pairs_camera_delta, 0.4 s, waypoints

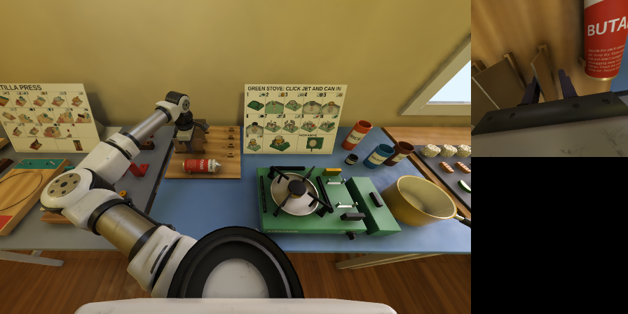R -198 -45 713, 0 64 77, -1 77 -64, 36. Base. Head 0 50. Camera 567, 0 -64 -77

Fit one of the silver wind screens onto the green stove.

position x=+0 y=+0 z=+0 rotation rx=+0.1 ry=+0.0 rz=+0.4 grip=-36 | base forward=+1 left=+0 turn_left=+0.0
